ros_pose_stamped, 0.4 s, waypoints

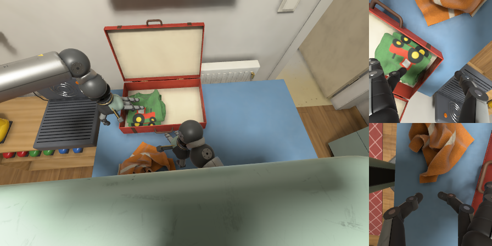R 300 13 107, -4 23 -97, 98 20 0, 30, tips 0 -25 145, 23 103 129, 0 23 146, -23 103 129. L 484 249 165, 9 0 -100, -47 88 -4, 102, tips 0 61 146, 23 -100 131, 0 -58 147, -23 -100 132. Base. Head -5 64. Camera 115 -3 804, 44 -4 -90, -8 -100 0
right_pose: {position: {x: 0.2999, y: 0.0135, z: 0.1066}, orientation: {x: -0.626, y: -0.771, z: -0.075, w: 0.090}}
right_gripper: {position: 0.0301}
right_thumb: {thumb_x: 0.0000, thumb_y: -0.0249, thumb_z: 0.1448}
right_index: {index_x: 0.0230, index_y: 0.1025, index_z: 0.1288}
right_middle: {middle_x: 0.0000, middle_y: 0.0228, middle_z: 0.1462}
right_ring: {ring_x: -0.0230, ring_y: 0.1027, ring_z: 0.1287}
left_pose: {position: {x: 0.4842, y: 0.2487, z: 0.1655}, orientation: {x: -0.246, y: 0.968, z: -0.012, w: 0.041}}
left_gripper: {position: 0.1022}
left_thumb: {thumb_x: 0.0000, thumb_y: 0.0615, thumb_z: 0.1455}
left_index: {index_x: 0.0230, index_y: -0.1004, index_z: 0.1312}
left_middle: {middle_x: 0.0000, middle_y: -0.0584, middle_z: 0.1470}
left_ring: {ring_x: -0.0230, ring_y: -0.0999, ring_z: 0.1316}
base: {forward: 0.0000, left: 0.0000, turn_left: 0.000}
head: {pan: -0.083, tilt: 1.115}

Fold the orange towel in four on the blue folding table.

right_pose: {position: {x: 0.2963, y: 0.0218, z: 0.0873}, orientation: {x: -0.624, y: -0.774, z: -0.071, w: 0.080}}
right_gripper: {position: 0.0240}
right_thumb: {thumb_x: 0.0000, thumb_y: -0.0238, thumb_z: 0.1449}
right_index: {index_x: 0.0230, index_y: 0.1024, index_z: 0.1291}
right_middle: {middle_x: 0.0000, middle_y: 0.0221, middle_z: 0.1470}
right_ring: {ring_x: -0.0230, ring_y: 0.1027, ring_z: 0.1288}
left_pose: {position: {x: 0.4629, y: 0.2434, z: 0.1596}, orientation: {x: -0.121, y: 0.992, z: -0.006, w: 0.030}}
left_gripper: {position: 0.0768}
left_thumb: {thumb_x: 0.0000, thumb_y: 0.0511, thumb_z: 0.1452}
left_index: {index_x: 0.0230, index_y: -0.1025, index_z: 0.1292}
left_middle: {middle_x: 0.0000, middle_y: -0.0413, middle_z: 0.1464}
left_ring: {ring_x: -0.0230, ring_y: -0.1028, ring_z: 0.1288}
